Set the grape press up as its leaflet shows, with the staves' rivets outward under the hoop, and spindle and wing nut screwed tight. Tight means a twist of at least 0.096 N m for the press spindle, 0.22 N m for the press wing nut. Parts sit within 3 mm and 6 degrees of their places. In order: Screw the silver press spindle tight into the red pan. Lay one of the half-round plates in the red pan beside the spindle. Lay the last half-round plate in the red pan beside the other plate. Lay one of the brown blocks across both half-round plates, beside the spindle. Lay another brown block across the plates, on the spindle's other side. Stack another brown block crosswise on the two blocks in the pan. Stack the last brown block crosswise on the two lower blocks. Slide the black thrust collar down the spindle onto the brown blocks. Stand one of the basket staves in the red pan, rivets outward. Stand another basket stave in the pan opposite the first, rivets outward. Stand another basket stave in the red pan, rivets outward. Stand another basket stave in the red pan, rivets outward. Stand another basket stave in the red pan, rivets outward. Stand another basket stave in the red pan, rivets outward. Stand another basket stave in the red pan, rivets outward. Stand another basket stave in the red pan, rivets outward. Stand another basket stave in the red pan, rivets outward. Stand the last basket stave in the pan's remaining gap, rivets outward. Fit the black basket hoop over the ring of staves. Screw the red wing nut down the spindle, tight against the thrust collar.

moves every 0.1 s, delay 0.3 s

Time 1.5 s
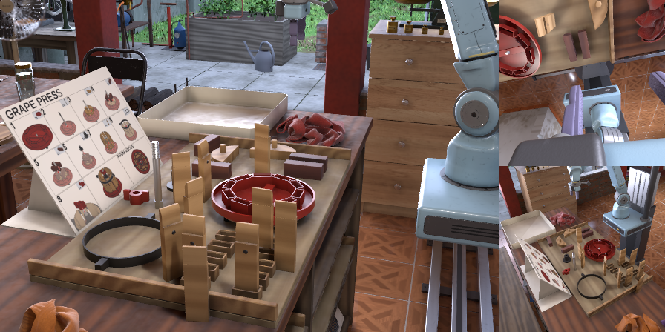C522 R527573623500600500530500595072e607510615

hold
R500497500
R500490500e500491500
R500482500e500482500
R500477500e500478500
R500477500e500479500
R500480500e500480500
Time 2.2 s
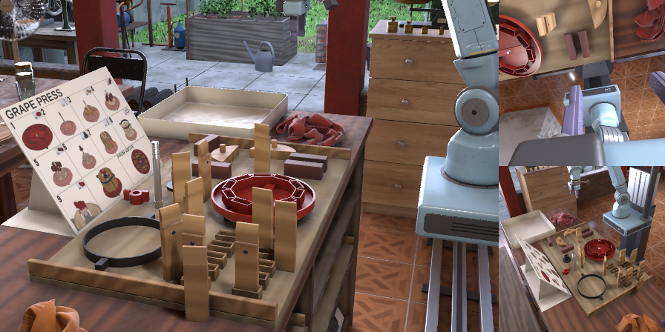C522 R527569623500600500530500595072e607509615

R500486500e499481500
R500494500
hold
hold
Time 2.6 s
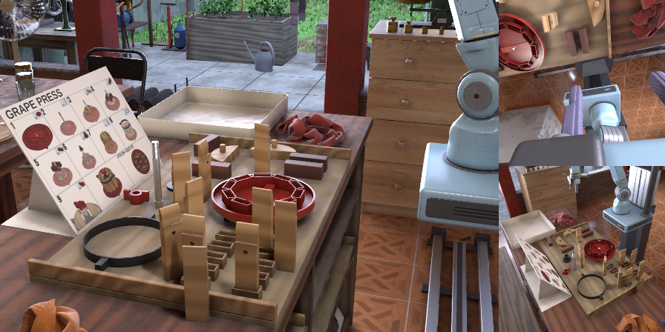C522 R527561623500600500530500595072e607499615

hold
hold
B500501500
B500509500
B500522500
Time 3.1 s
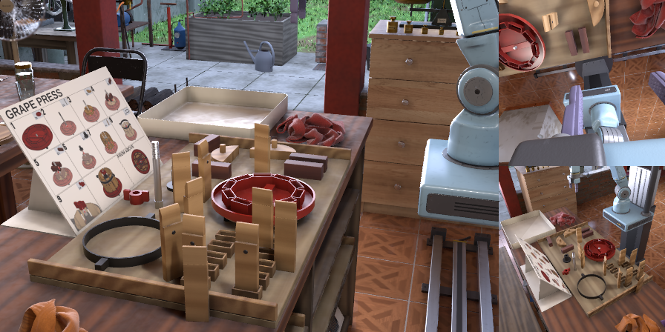C522 R527559623500600500530500595072e607496615

B500536500
B500547500
B500554500
B501557500
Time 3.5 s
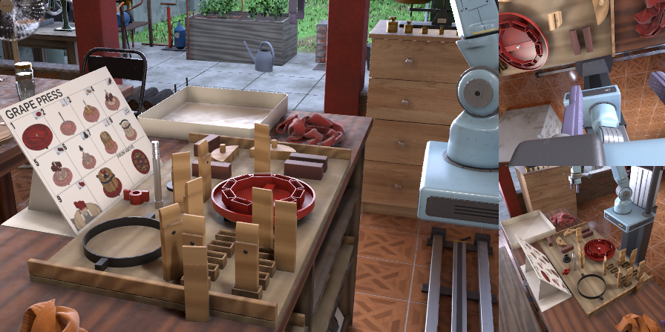C522 R526559619500600500530500595072e605496610

B501554500
B500548500
B500538500
B500525500
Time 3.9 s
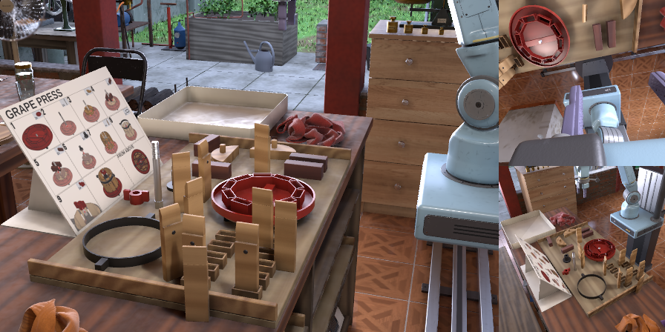C522 R518559597500600500530500595072e598496589

B500512500
hold
hold
hold
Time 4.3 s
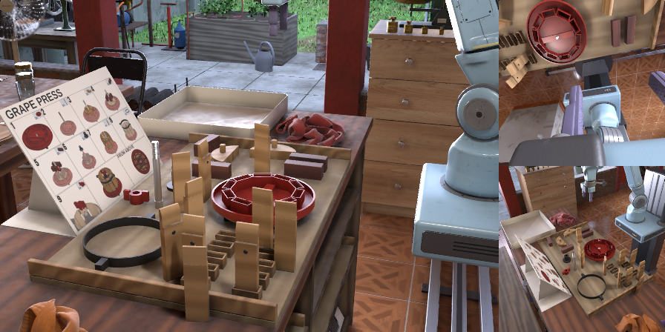C522 R513559580500600500530500595072e593496572

hold
hold
hold
R492506498500492500500
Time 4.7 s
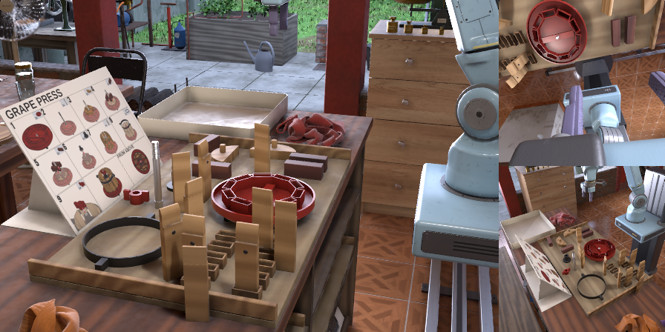C522 R513559580500600500530500595072e593496572

R483513497500484500500
R473521495500475500500
R468525494500469500500
R465528493500467500500
R463529493500466501500
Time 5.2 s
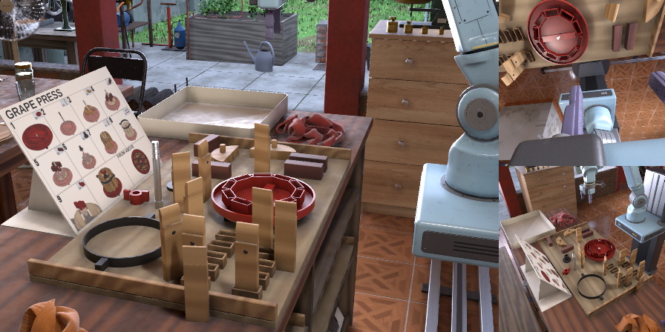C522 R510562579500600500519500598072e589498574

R464528493500466501500
R465528492500465501500
R464530492500465501500
R465529493500466501500
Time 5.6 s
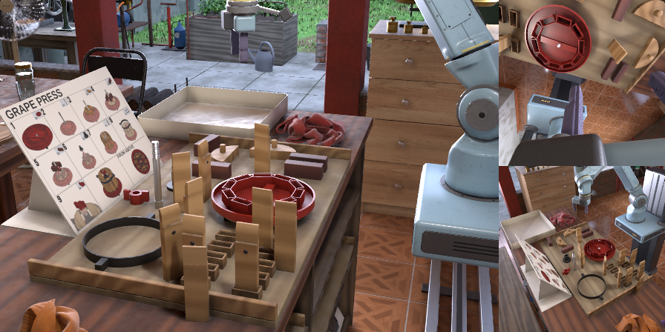C522 R494574576500600500470500595072e574507580

R465528493500466500500e465535505
R463529493500466500460
R464529494500466501460
R465528493500466501460
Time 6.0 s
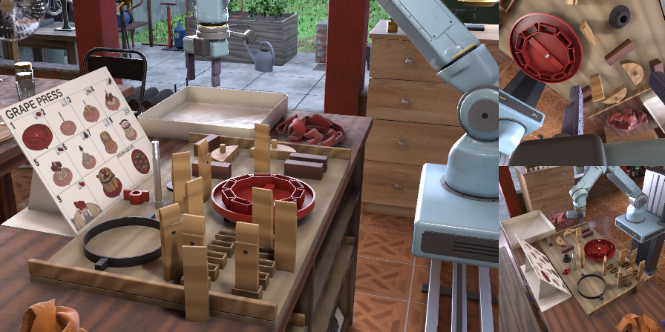C522 R479586573500600500425500566072e558520584

R465528493501467501467
R466528494501468501500
R475522496500475500500
R483515497500483500500
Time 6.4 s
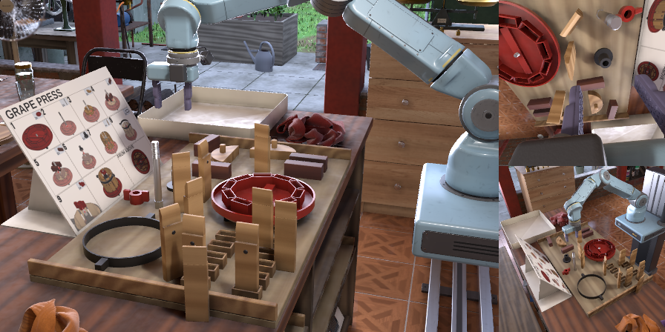C522 R463599570500600500402500520051e542537582

R491508498500492501500
R497502500500498501500
R500499501
R500500500
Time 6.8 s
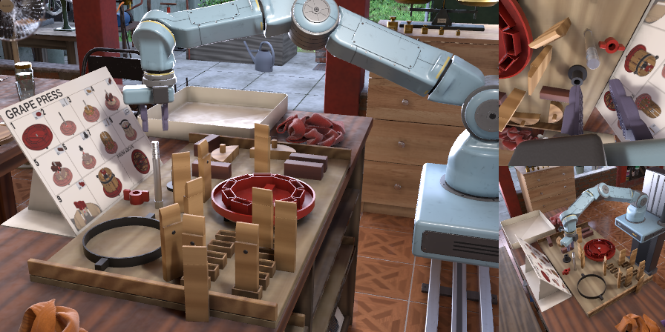C522 R451609568500600500402500481031e532553575

R500502499
R501509495
R501519490
R501529489
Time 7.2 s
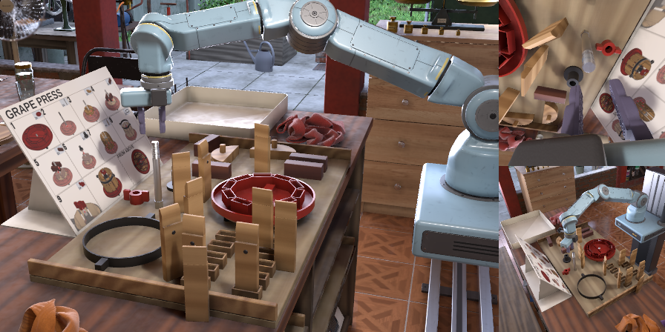C522 R451609567500600500402500479031e532553575

R501535492
R500529496e496514505
R500519499
R499509500500501500500
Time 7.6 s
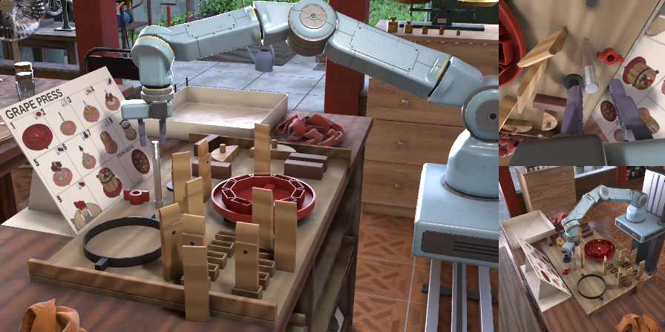C522 R451617564500600500402500479031e531555575

R498503499
hold
hold
hold
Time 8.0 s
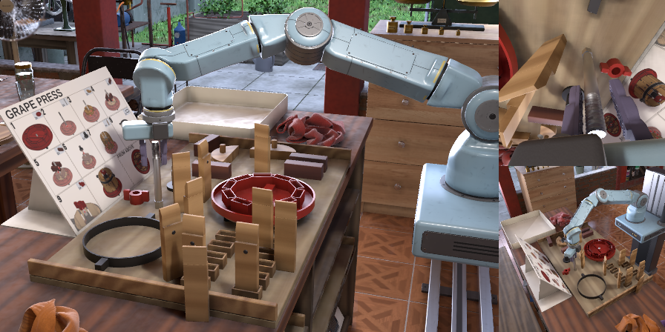C522 R451627563500600500402500480031e530560576

R500500500500500500470
hold
hold
hold
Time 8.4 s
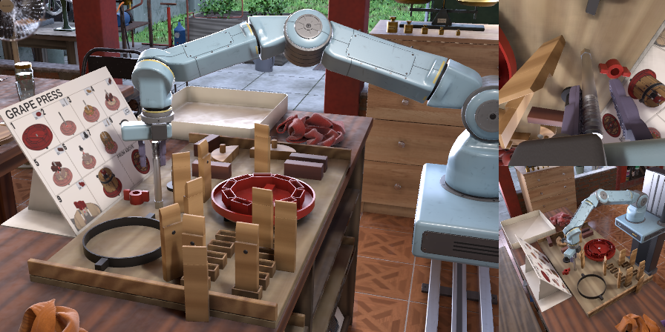C522 R450627563500600500402500480031e529560576

hold
hold
hold
hold
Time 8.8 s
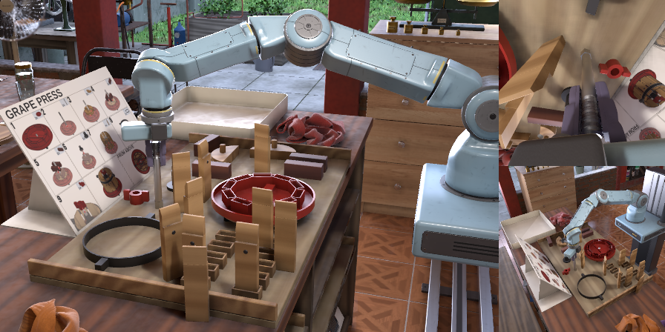C522 R450627563500600500402500480016e529560576

R500488500
R500475500
R500459500
R500450500
R502445500500498500500
R506445499500495500500
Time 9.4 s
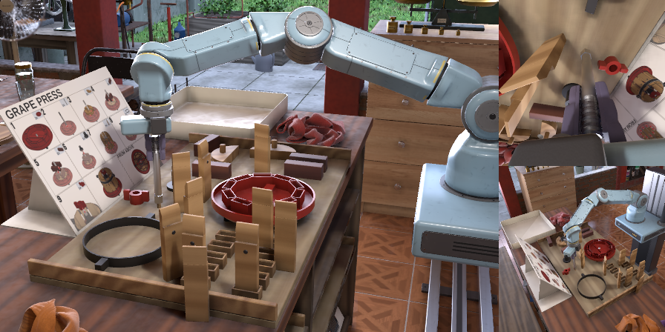C522 R450621563500600500402500480015e530558575

R516448499500488500500
R526455498500481500500e523462512
R533469498500476500500
R537485497500473500500
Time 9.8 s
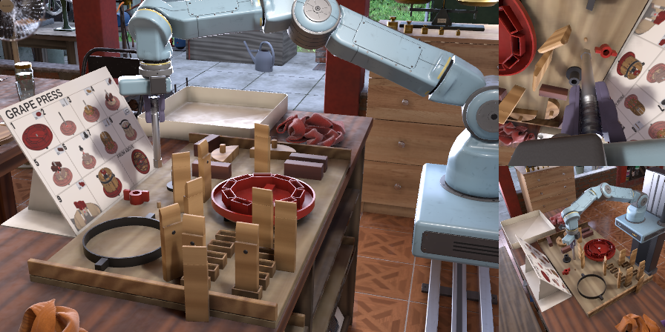C522 R452599563500600500403500476015e533549570

R541496497500470500500
R545503497500467500500
R546510497499466500500
R547516496499465499500e531483526
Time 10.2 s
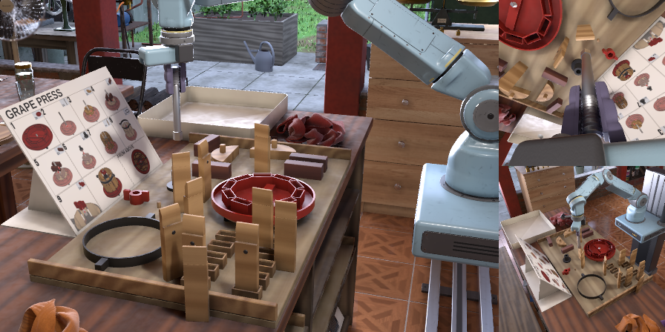C522 R465585562500600500417500445015e545532578

R547521496500465499500e527488524
R546525497500465500500e525491522
R542531497500469500500e519497520
R536537497499474500500
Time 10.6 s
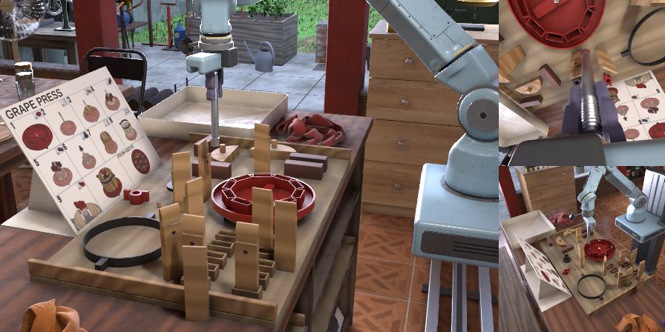C522 R485589560500600500455500411015e560521588

R524536497499482500500
R512529499500491500500
R504518500500497499500
R501507500
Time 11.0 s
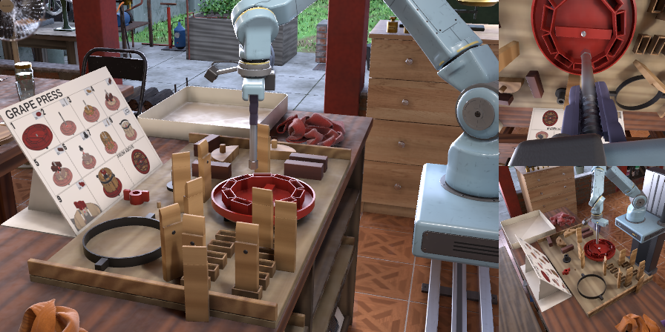C522 R504603559499600500501500400015e568520597

hold
hold
hold
R500503500
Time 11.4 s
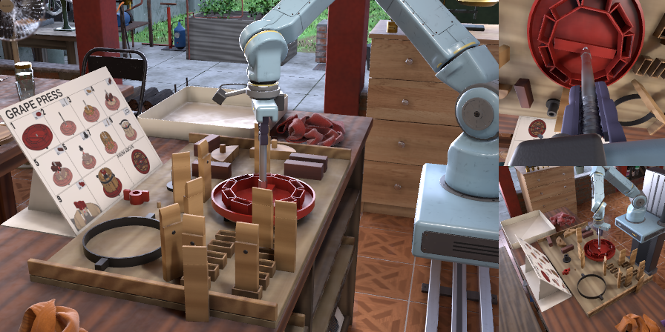C522 R507612559500600500510500400015e566523599

R501506500
R501507500
R501506500
R500504500
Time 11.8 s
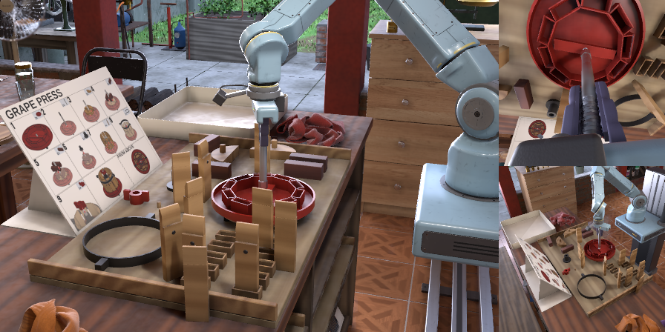C522 R507613559500600500509500400015e565523599

R500501500
hold
R501500500499500500500
hold
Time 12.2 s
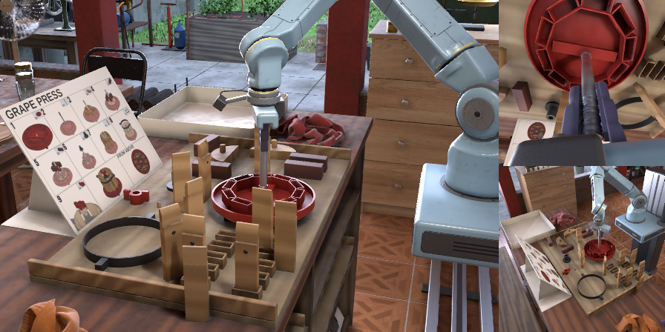C522 R507615559500600501509501400015e564524599

R501500500499503500500
R502500500499521500500e502493493
R503500500499540500500e504485483
R504500499499548500500e505480473
R504500499499551500500e505482474
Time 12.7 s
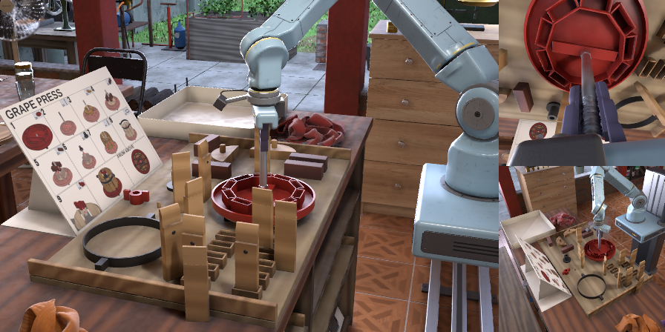C522 R507615559500600500503500400015e564524599

R504500498499553500500
R503500498499553500500
R503500498499554499500
R502500497499555500500
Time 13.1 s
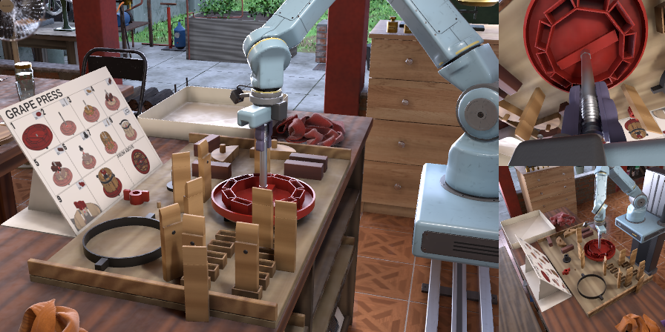C522 R508615558500600500435500424016e566516590

R501500497499555500500
R501500497500555500500
R500500498500555500500
R499500498500555499500
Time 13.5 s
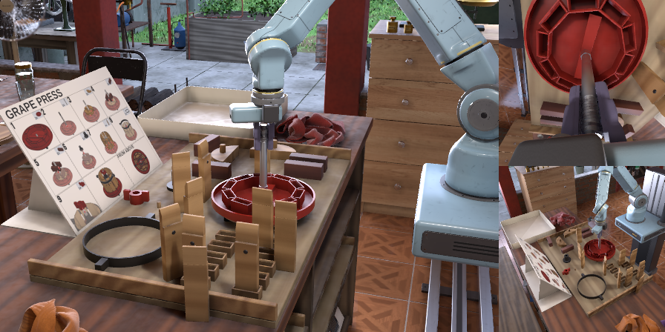C522 R509615557500600500400500495016e567512581

R499500498500555499500
R498500499500555499500
R498500500500556499500
R498500500499555499500e498499486
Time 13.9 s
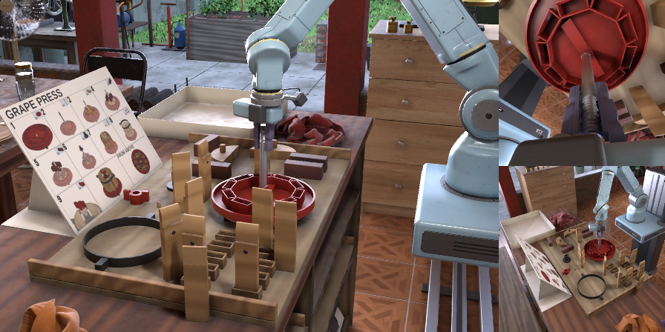C522 R508615555499600499429500571015e567510573

R497500501499555499500
R497500502499555499500
R498500502499555499500
R498500503499555499500
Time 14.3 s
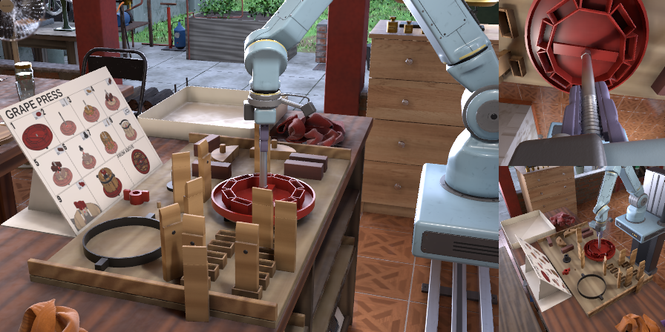C522 R507615555499600500505500600015e566508565

R498500504498555499500
R499500504498554500500
R499500504499555500500
R500500505499555500500
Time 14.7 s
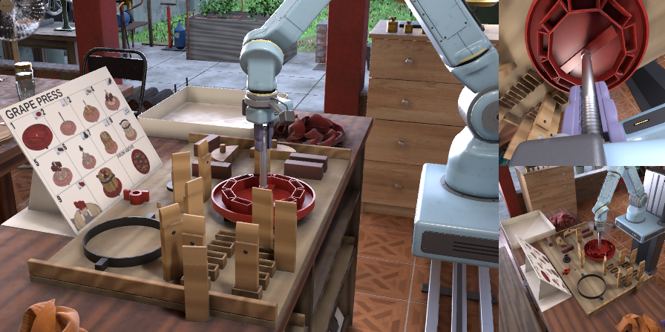C522 R506615556499600501578500563015e565508557

R501500505499554501500e500500490
R501500505499555501500
R502500505499555501500
R503500504499555501500
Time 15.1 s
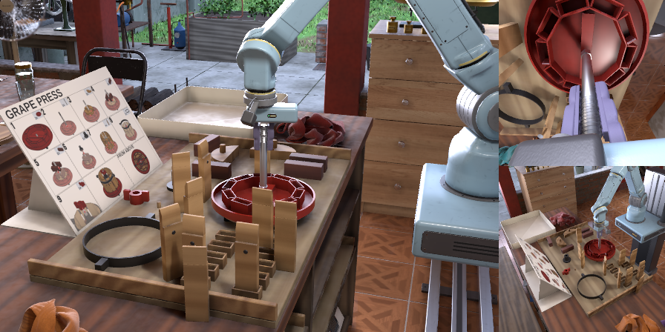C522 R505615557500600501599500485015e564509550

R503500504499554501500
R503500503500554500500
R504500503500554500500
R504500502500555500500
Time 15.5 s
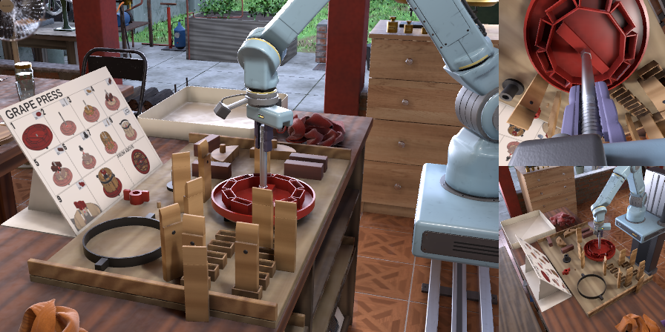C522 R506615558500600500563500422015e564509543

R503500502500541500500
R501500502500519500500
hold
hold
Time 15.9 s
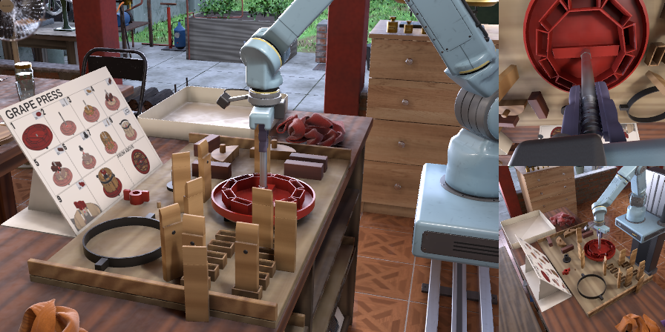C522 R507615558499600500478500403015e564511535

R500500502500500500512
hold
hold
hold
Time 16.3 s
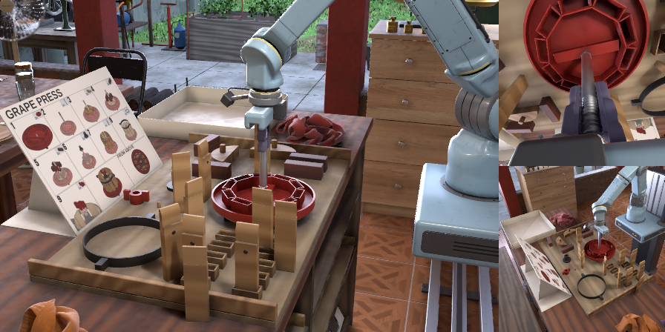C522 R508615558499600500469500405015e564511532

R500500500500494500500
R498500502500475500500
R497500503500456500500
R496500501500447501500
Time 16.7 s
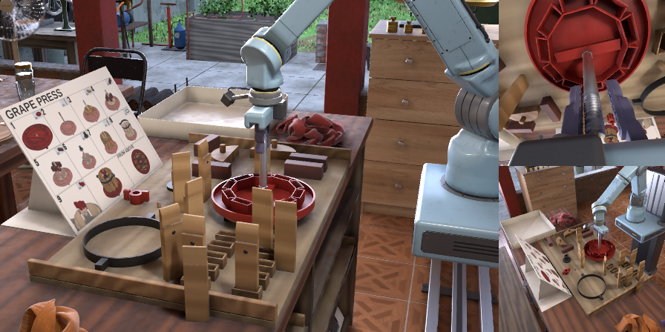C522 R508615559499600500469500405028e564511533

R495500499500447501500e501497523
R495500497501446500500e500498521
R496500497501447500500
R497500496500448500500
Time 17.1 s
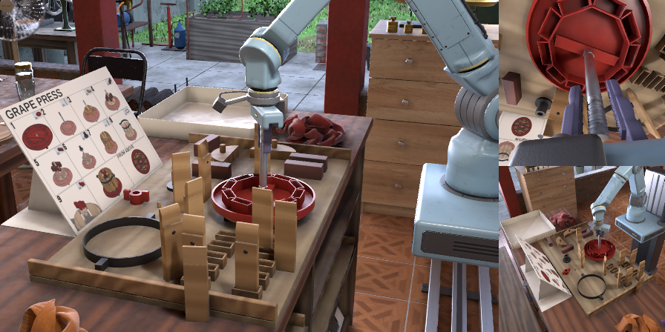C522 R507615560499600500525500403028e564510539

R498500496500447500500
R499500495501447500500
R500500494501447500500
R501500495500447500500
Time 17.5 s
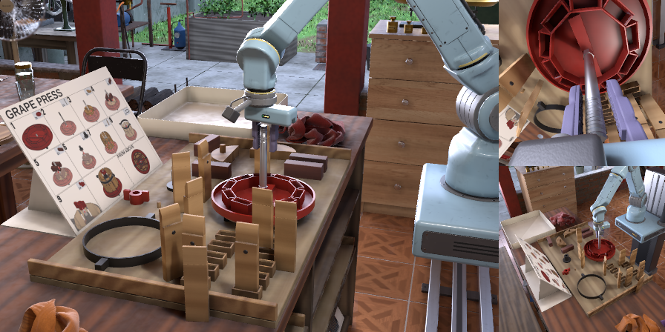C522 R505616558499600500593501462028e564509548

R502501496500447500500
R503500496501447500500
R503500496501447500500
R504500497500446500500
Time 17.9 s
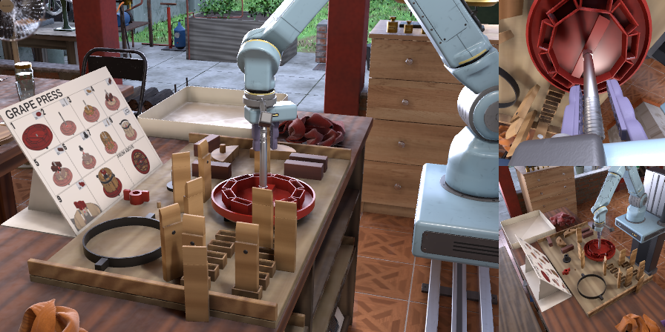C522 R505616556499600500591501542028e564509554

R505500498500447500500
R505500499500448501500
R505500500500447501500
R505500501501446500500
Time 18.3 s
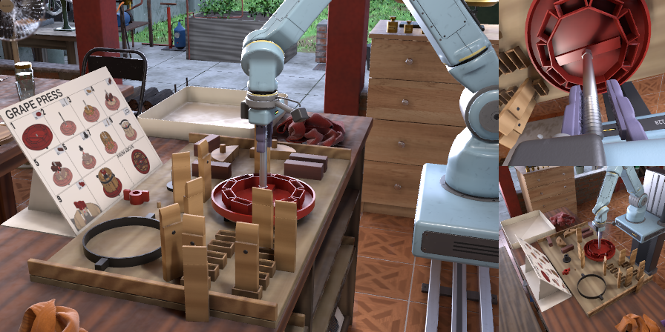C522 R506616555499600500531501595028e565509561

R504500502501447500500
R504500502500447500500e502504521
R504500504500447500500e502504523
R503501505500447501500
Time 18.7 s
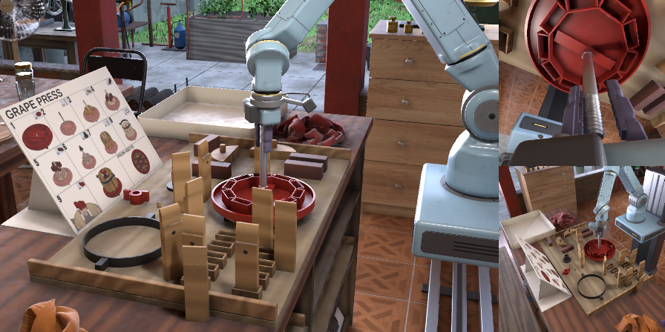C522 R508616555499600500452500587028e566509568

R502501504500447501500
R500500504500446500500
R499500505500446500500
R499500505500448501500
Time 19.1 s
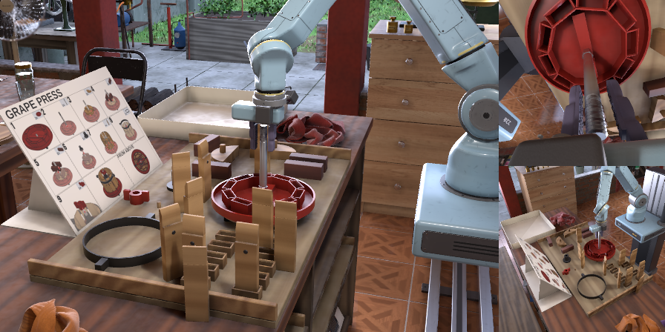C522 R510616556499600500403499525028e567511577

R498500504500447501500
R497500503501448500500
R496501502501452500500
R497500500500470500500
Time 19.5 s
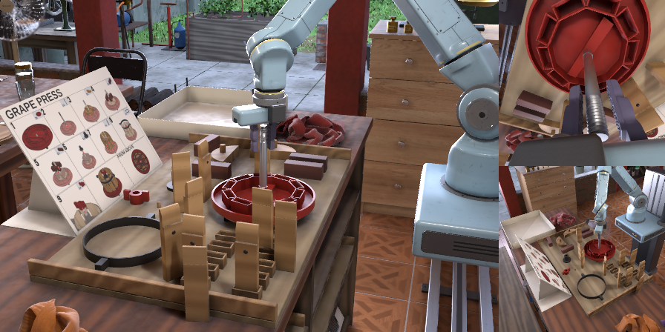C522 R510616558499600500416499446028e567514585

R498500499499490500473
hold
hold
hold
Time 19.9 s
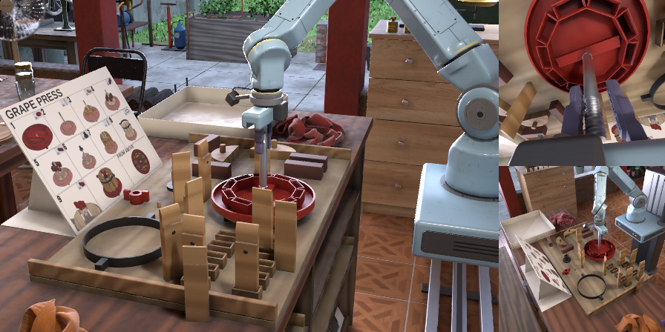C522 R508616559500600500457500410028e566517591

R500500501500500500500
hold
hold
R502500500499523500500
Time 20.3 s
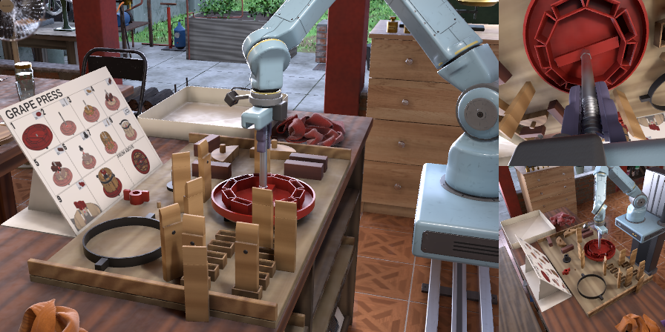C522 R508616559500600500458500409015e566517591

R503500499499545500500
R503500498499553500500
R502500498499553500500e502492486
R502500498499554500500
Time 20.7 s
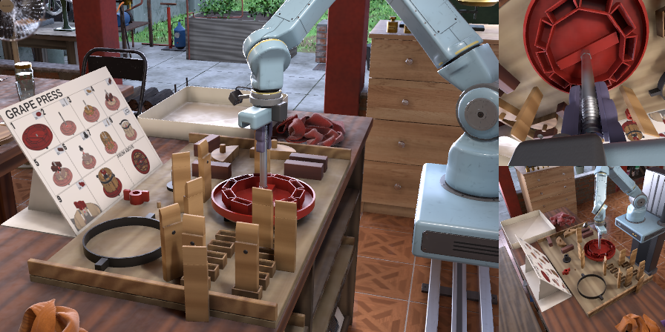C522 R508616558500600500438500422015e566517589

R501500498499553500500
R501500498500555500500
R500500498500555500500
R499500498500556500500
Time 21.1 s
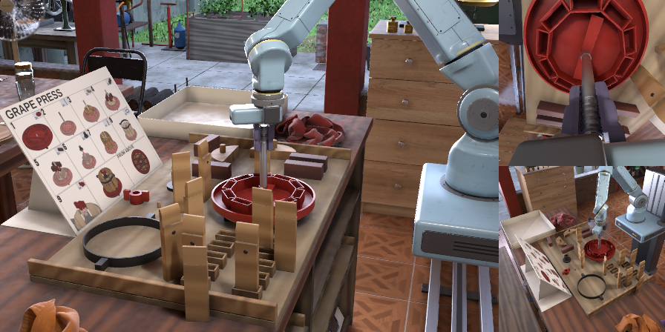C522 R509616557500600500400500490015e566513582

R499500498500557500500
R498500499500556499500
R498500500500556499500
R498500500500555499500e499499485
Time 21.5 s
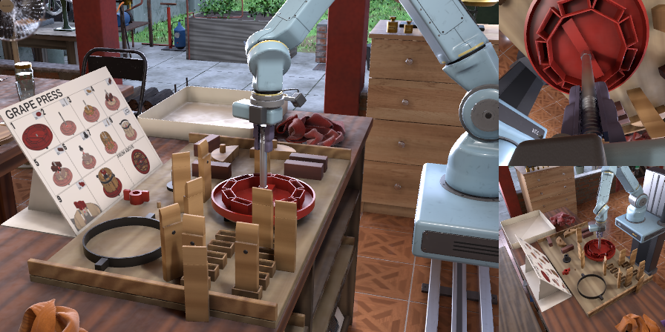C522 R509616556499600499420500560015e566510574

R497500501499557499500
R497500502499556499500
R498500502499555499500
R498500503499556499500
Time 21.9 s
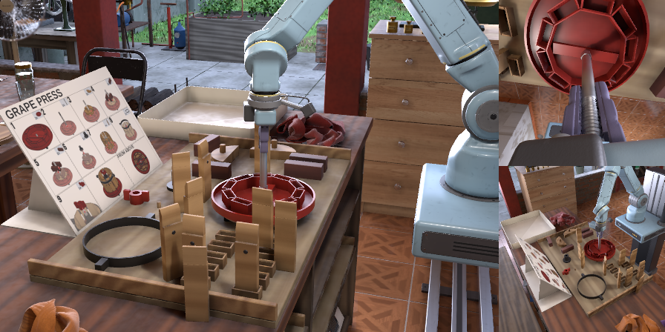C522 R507616555499600500492500600015e566509566

R498500503498557500500
R499500504498557500500
R499500504498556500500
R500500505498556500500
